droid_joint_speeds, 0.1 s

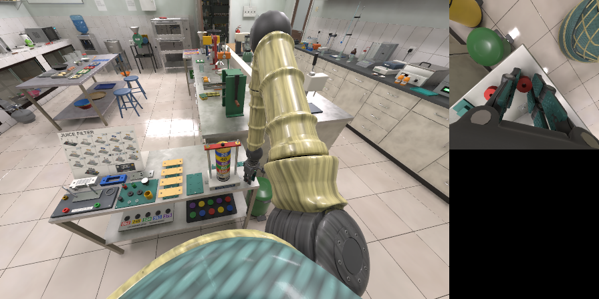R joints 127 31 -25 125 -35 4 -9, 423 -524 25, -1 0 -100, -7 100 0, 25. Torso joints 711. Base. Head -41 44. Camera 113 -54 803, 55 -47 -69, -65 -76 0

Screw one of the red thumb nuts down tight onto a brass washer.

[0.14, -0.02, -0.05, 0.07, -0.01, -0.05, -0.01, 1.00, 0.000, 0.000, 0.000, 0.00, 0.00, 0.00]
